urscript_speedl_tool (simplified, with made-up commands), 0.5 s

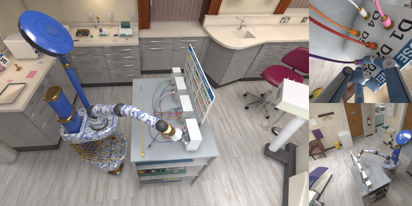R 230 955 493, 69 72 2, 72 -69 4, 27, tips 0 28 101, 17 5 143, -18 5 144. Base. Camera 1968, 1 75 66, 100 -2 0

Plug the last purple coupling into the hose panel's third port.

speedl(in_tool([0.000, 0.000, 0.000, 0.00, 0.00, 0.00]), a=5)
rq_move(207)
set_thumb([0.000, 0.000, 0.000])
set_index([-0.009, 0.003, 0.006])
set_middle([0.010, 0.003, 0.004])
set_base([0.000, 0.000, 0.000])
